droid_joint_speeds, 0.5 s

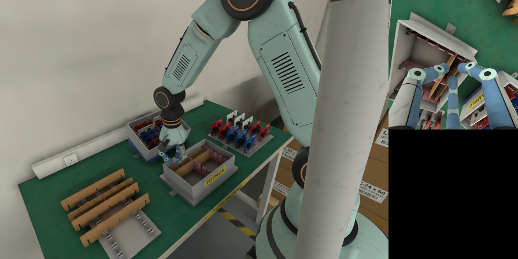R joints -10 20 118 -3 34 15, 399 71 114, 0 -1 -100, 100 -4 0, 19, tips 0 -17 147, 15 9 147, -15 8 147. Torso joints 256. Base. Camera -73 442 627, 59 -59 -54, -71 -70 -1

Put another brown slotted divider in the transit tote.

[-0.52, 0.14, -0.24, -0.11, 0.11, 0.58, 0.86, 0.000, 0.000, 0.000, 0.000, 0.000, 0.000, 0.000, 0.000, 0.000, 0.000, 0.000, 0.000, 0.000]
